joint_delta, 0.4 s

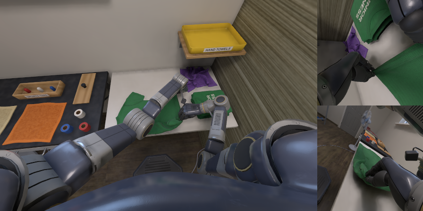R joints 32 7 -5 85 55 -108 -96, 366 -183 881, 0 33 -94, 17 93 33, 0, tips 16 41 125, 21 52 126, 4 48 125, -13 47 122, -27 49 109. L joints -42 57 -2 23 -7 -50 -41, 570 -185 880, 36 37 -85, -25 92 29, 0, tips 16 -39 125, 22 -52 126, 4 -50 126, -12 -47 121, -27 -49 109. Torso joints 691. Base. Head -6 60. Camera 100 -9 1536, 49 -5 -87, -11 -99 0

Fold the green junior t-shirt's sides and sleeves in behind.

R514514511384491531406500t507546471i497472485m501488492r500501500l500501500 L481560473316462621560500t507454471i496527486m501514492r500500500l500500500 B500500500
